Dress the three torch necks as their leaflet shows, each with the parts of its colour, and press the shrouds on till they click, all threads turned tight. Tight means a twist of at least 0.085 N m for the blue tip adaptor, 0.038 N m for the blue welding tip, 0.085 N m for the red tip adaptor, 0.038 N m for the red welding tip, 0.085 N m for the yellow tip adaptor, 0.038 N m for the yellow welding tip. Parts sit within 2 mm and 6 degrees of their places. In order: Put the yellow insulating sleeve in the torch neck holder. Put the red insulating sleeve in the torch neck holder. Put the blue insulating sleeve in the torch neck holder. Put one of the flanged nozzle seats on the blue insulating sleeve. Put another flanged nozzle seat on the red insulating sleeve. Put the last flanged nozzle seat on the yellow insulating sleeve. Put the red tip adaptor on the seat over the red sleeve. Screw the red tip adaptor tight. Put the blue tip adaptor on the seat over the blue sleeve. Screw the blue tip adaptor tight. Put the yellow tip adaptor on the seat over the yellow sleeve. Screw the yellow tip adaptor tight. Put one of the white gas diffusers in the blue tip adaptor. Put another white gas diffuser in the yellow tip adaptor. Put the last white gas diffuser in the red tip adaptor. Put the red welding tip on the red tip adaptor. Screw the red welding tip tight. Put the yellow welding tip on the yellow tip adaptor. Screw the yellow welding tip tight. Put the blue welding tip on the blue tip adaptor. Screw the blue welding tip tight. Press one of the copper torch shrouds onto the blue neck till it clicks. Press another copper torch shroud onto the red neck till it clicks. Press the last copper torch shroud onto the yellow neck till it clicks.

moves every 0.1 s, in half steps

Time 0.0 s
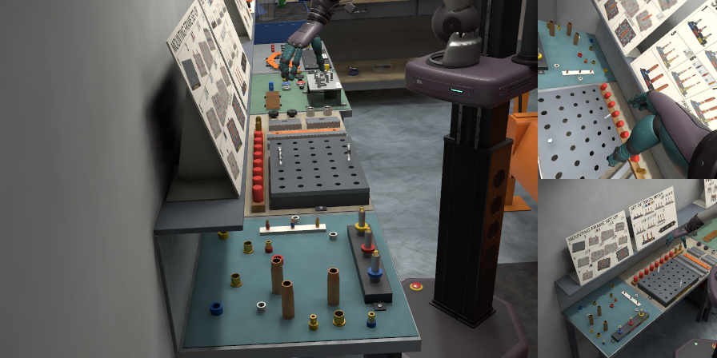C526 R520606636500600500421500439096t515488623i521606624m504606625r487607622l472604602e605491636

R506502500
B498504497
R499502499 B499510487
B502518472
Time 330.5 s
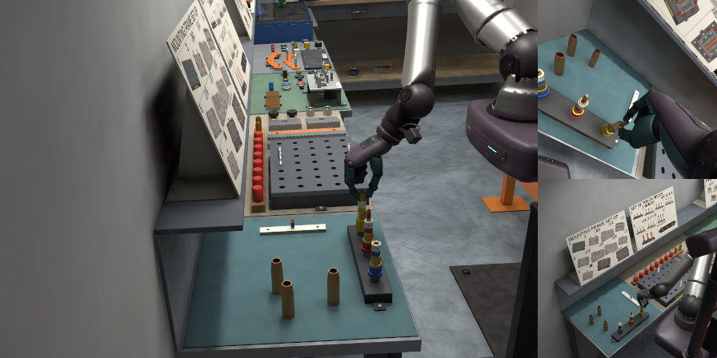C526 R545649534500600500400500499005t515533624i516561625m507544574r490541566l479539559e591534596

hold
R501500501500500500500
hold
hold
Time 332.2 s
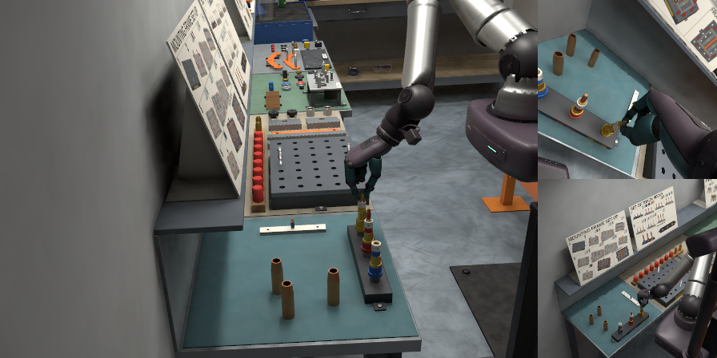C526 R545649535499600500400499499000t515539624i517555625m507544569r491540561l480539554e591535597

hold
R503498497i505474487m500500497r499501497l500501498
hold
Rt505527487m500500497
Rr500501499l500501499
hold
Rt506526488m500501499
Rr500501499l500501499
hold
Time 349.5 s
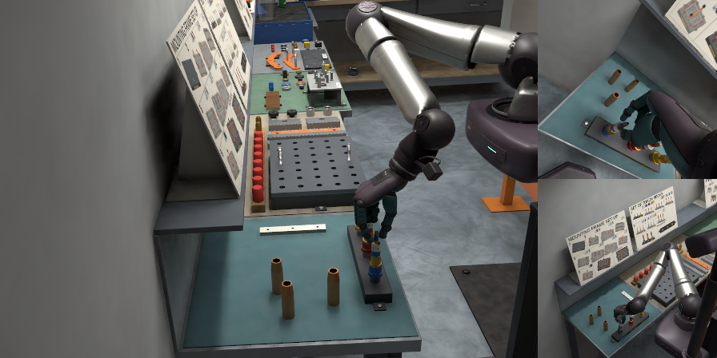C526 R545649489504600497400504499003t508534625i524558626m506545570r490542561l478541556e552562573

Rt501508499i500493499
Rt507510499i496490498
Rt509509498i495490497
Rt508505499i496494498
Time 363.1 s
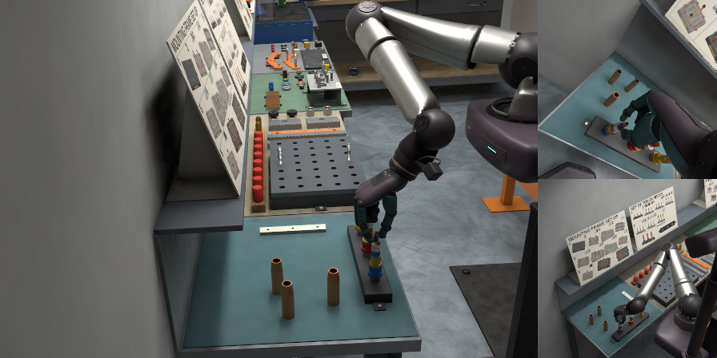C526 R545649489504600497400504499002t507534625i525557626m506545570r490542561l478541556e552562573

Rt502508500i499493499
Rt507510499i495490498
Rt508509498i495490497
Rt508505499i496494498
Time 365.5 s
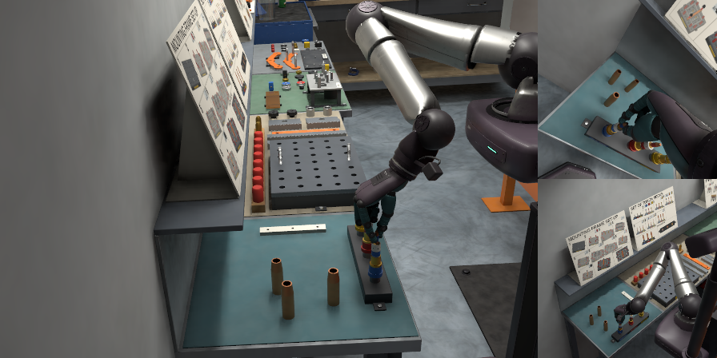C526 R545649489504600497400504499000t508541625i523552626m506545570r490542561l478541556e552562573

Rt508505499
Rt508506498i497493497
Rt509506498
Rt509507497i496492496
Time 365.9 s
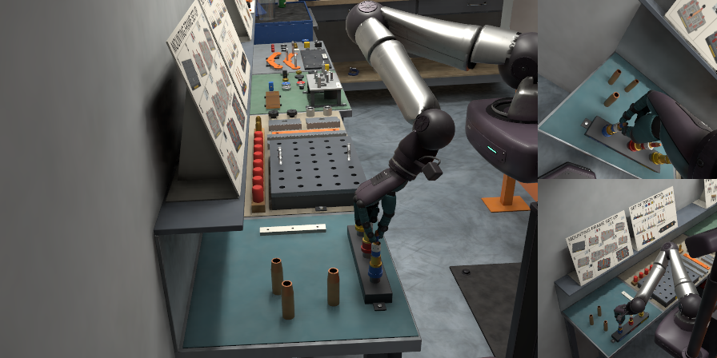C526 R545649489504600497400504499000t510539625i521554626m506545570r490542561l478541556e552562573

hold
Rt508509497
Ri500491497
Rt504508497i500492497
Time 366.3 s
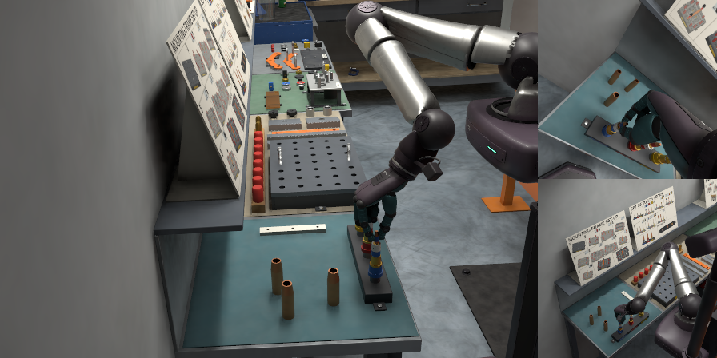C526 R545649490504600497400504499000t514537625i517555626m506545570r490542561l478541556e552562573

Rt503502499i499498499
Rt504496500i499504500
Rt503495500i499505500
hold
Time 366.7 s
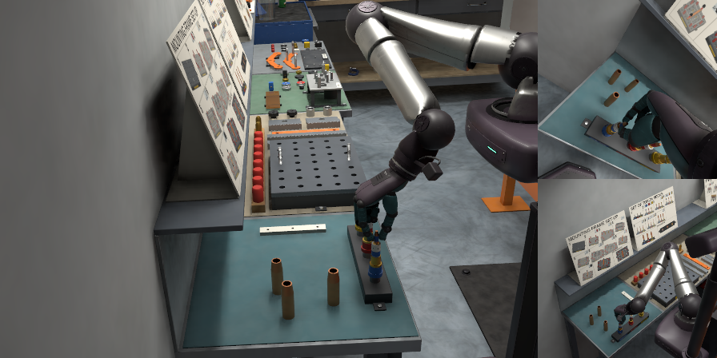C526 R545649489504600497400504499003t517534625i516558626m506545570r490542561l478541556e552562573

Rt499498500i500502500
Ri501501500
Rt499500500i500501500
Rm500500501r500500501
Rt499501500i499502500m500500502r500498504l501499503
hold
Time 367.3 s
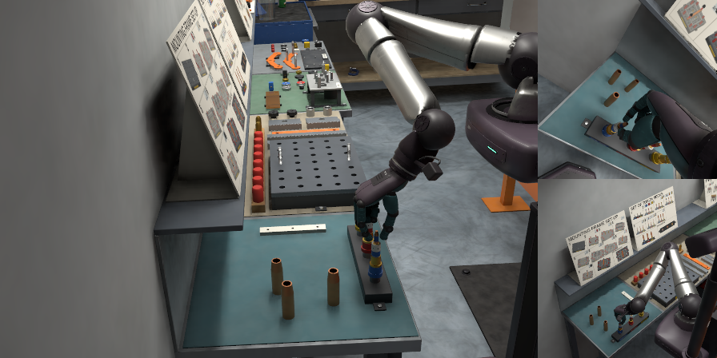C526 R545649489504600497400504499006t516532624i516560626m506545571r490542562l478540556e552562573

Rt499505500i500495500m500499503r500498504l501499503
Rt500505500
Rt500505500i501494500
Rt500501500i501494500
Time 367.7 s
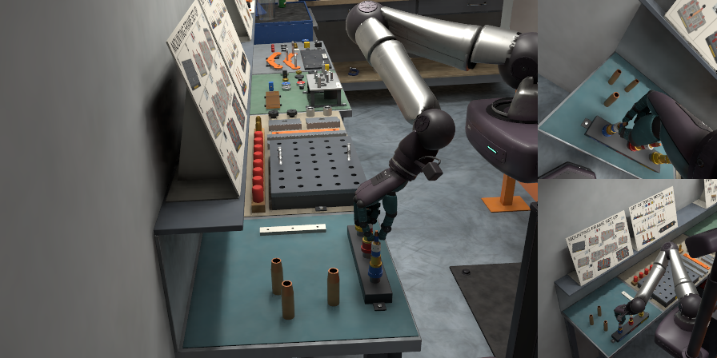C526 R545649489504600497400504499000t515535625i516557626m506544574r490540566l479539559e552562573

Rt500503499i501496499
Rt500508497i501492497m500500498r500501498l500500499
Rt501510497i502491496m500500497r500500497l500500497
Ri501493497m500500497l501500497
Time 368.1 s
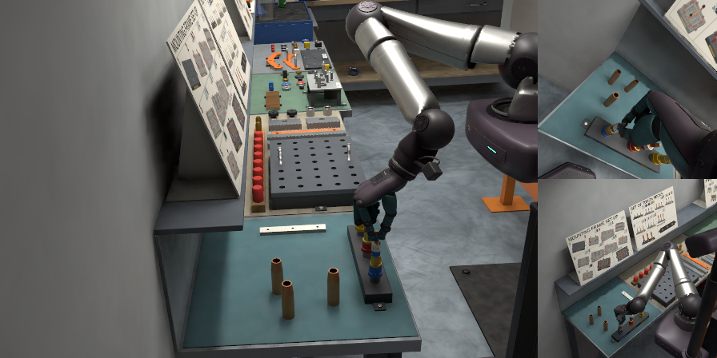C526 R545649489504600497400504499000t515535625i516554626m506544573r490540565l479539559e552562573

Ri501494497m500500497r500500497
Ri501494497m500500497r500500497l501501498
Ri501494497m500500497l500500498
Ri501494497m500500497r500500497l500500498
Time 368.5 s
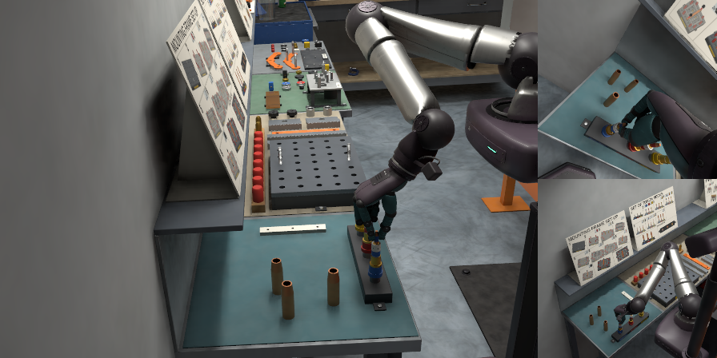C526 R544649490504600497400504499000t515535625i516554626m506544569r491540561l479540555e552562573

Ri501494497m500500497r500500497l500500498
hold
Ri501494497m500500497r500501497l500501498
hold
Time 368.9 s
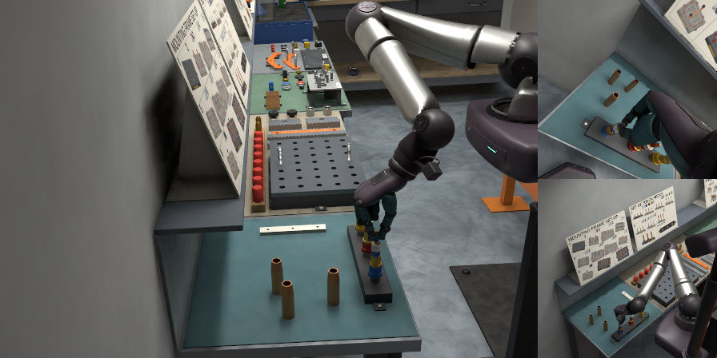C526 R544649489504600497400504499000t515535625i516554626m506544565r491540558l479540553e552562573

hold
Ri501494497m500501498r499501499l500501499
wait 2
Rt501512496i502490495r500502499
Rt502517494i503485493m500500501
Rt502518493i503484492
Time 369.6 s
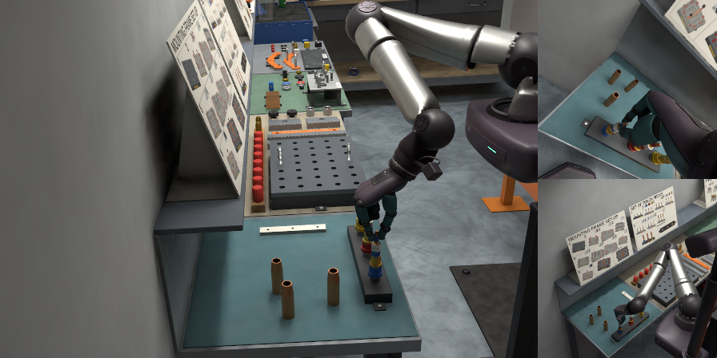C526 R545649489504600497400504499000t515536624i516554626m506545563r490542556l478541551e552562573

Rt502519493i503481492
Rm500500499
hold
hold
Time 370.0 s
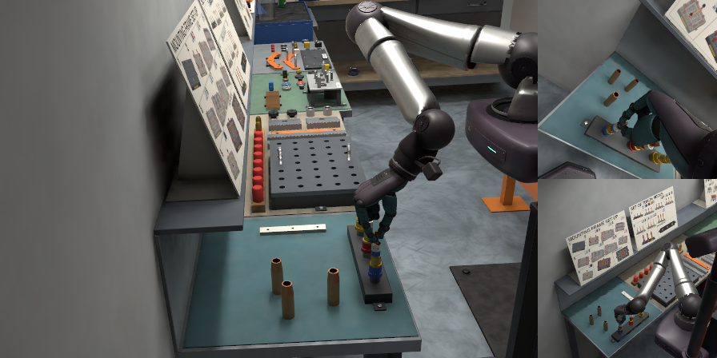C526 R545649490504600497400504499000t512538623i523553626m506545563r490543556l478541551e552562573

Rt505514496i496486494
Rt506508498i495492496
Rt506506499i495493497
Rt507508498i498491496
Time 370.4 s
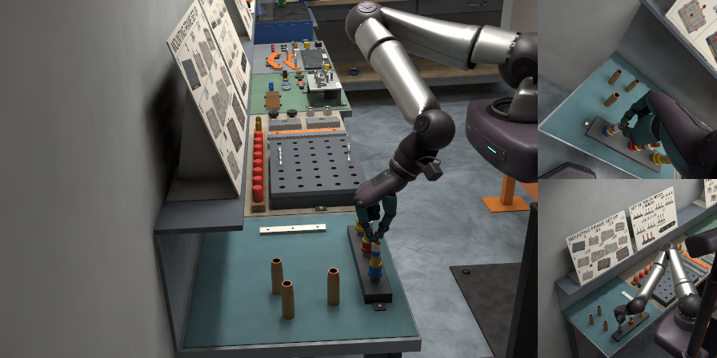C526 R545649489504600497400504499000t510538624i518555626m506545562r490543556l478541551e552562573

Rt506509498i500489496
Rt505510497i501488496
Rt505511497
hold
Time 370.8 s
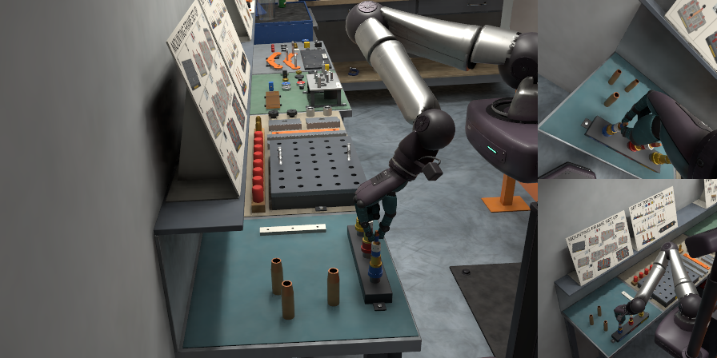C526 R545649489504600497400504499000t511538624i516555626m506545562r490543556l478541551e552562573

Ri502487495
hold
R501498501500504500500t504509498i501490497
R501498501500514500500i501491497m500500501
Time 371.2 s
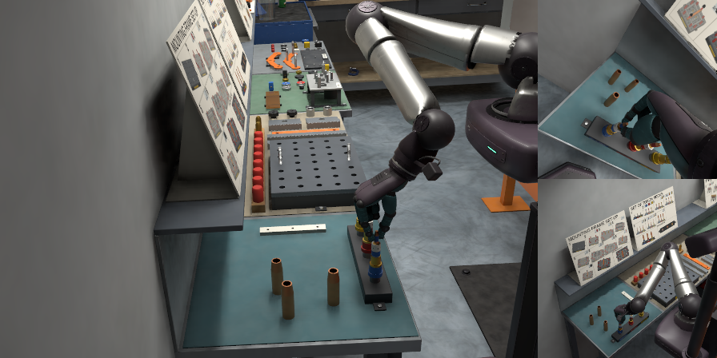C526 R545649489504600497400504499000t512537624i516555626m506545562r490543556l478541551e552562573

R501498501501526499500
R501500501501536499500
R503500500501540499500
R503500500503540500500
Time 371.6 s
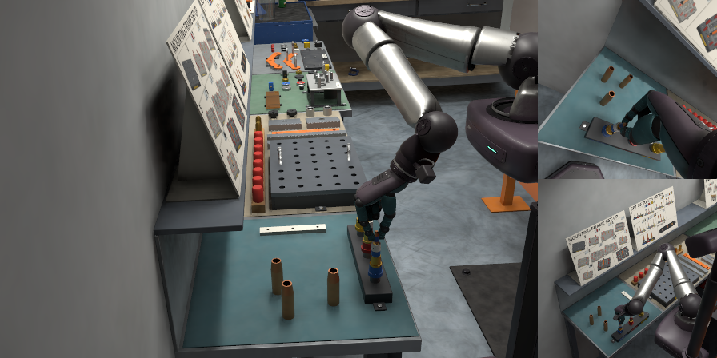C526 R545649490504600497402504517000t512537625i516554626m506545563r490543556l478541551e549564569

R503500500503540500500t504511497i502490497
R503500500503540500500t503512496i502488496
R503500500501540499500t503514495i502487495
R501500499501540499500t504516494i502485494
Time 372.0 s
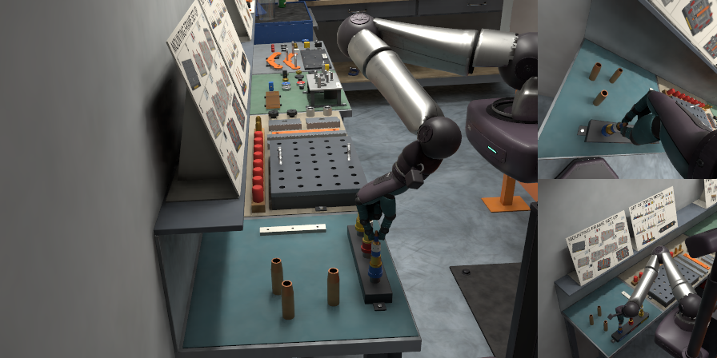C526 R545649490504600497408504539000t511537624i516554626m506545563r490543556l478541551e546567562

R501498501501540499500t505517494i503483493m500500499
R501498501501540499500t505519493i503482492
R503498500501540499500
R501498499501540499500
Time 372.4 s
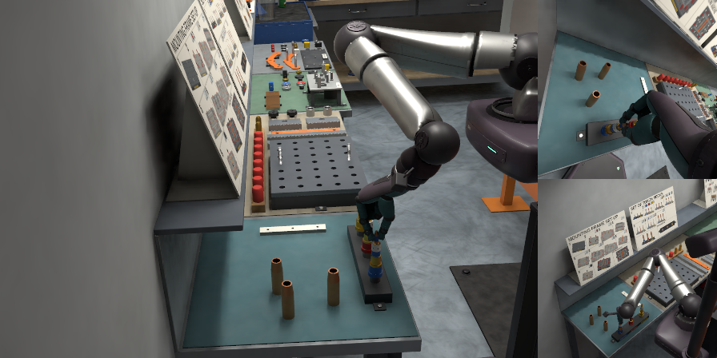C526 R545649490504600497420505559000t509540623i524551625m506545562r490543556l478541551e544570558

R501498499503540500500t507515494i495485493
R503496500503540500500t507509497i494489495
R504496502501540499500
R503496503501538499500
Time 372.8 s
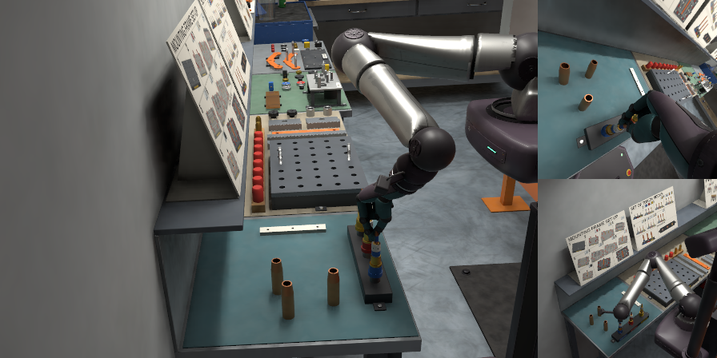C526 R544649490503600498436504576000t508551619i521550625m506545562r490543556l478541551e542573553

R506498503501536499500t509502500
R507500502501524499500t509504499i501486493
R506500497
Ri501486494
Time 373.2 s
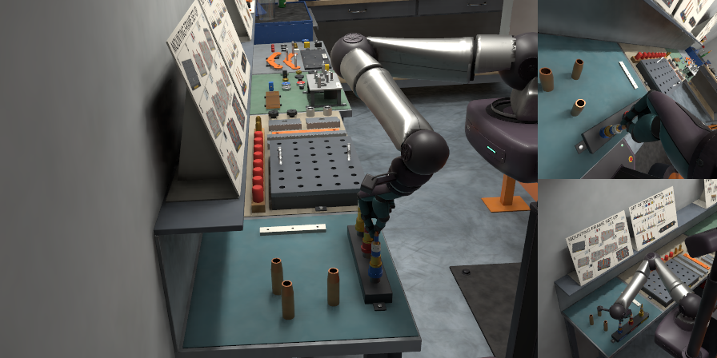C526 R545649491503600498449503586000t508551619i518549624m506545562r490543556l478541551e542575552

hold
hold
R503500494499500499500i495489495
R503500497499520499500i494491495
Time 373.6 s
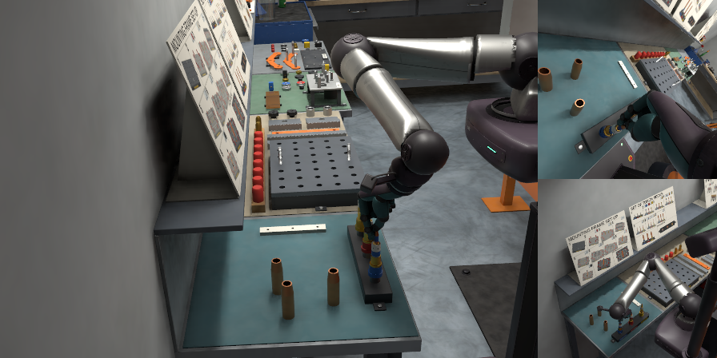C526 R545648491503600498449503586000t512555618i525546624m506545562r490543556l478541551e542575552

R503500500501550499500
R503500503503578497500i495490495
R506500503503594497500i497489495
R508500503503600497500
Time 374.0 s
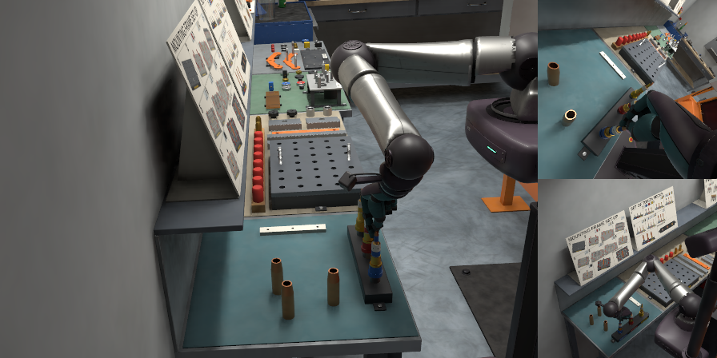C526 R545648491503600498483503599000t510555618i520546624m506545562r490543556l478541551e541579550

R510500502503600497500i500489495
R508500500503600497500
R507500502503600497500
R508498503503602497500i502490495
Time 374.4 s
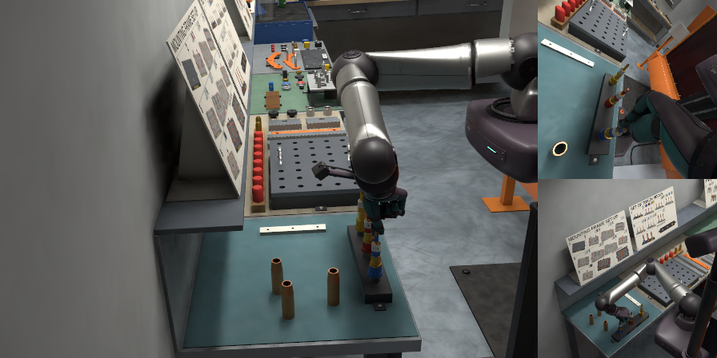C526 R546648491503600498540501592000t508553618i518545623m506545562r490543556l478541551e542584552

R507498502503602497500
R506498500503602497500
R506500500503600497500
R504500502503600497500
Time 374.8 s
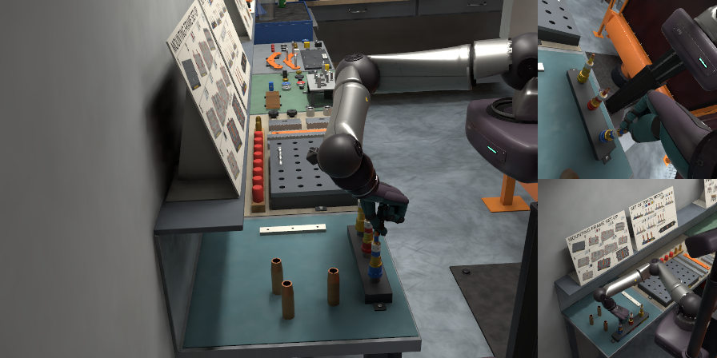C526 R547648491503600498584498555000t508553618i518543622m506545562r490543556l478541551e545588558

R503500500503600497500
R503500500502602496500
R503500497503602497500
R501500499501602499500
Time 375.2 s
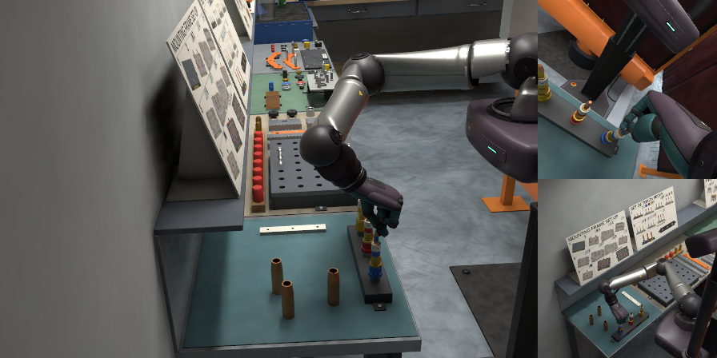C526 R548648491504600498600496500000t509553618i518543622m506545562r490543556l478541551e550590569

R501500499501600499500
R500500497501598499500
R500500497503596497500
R500500497503592497500
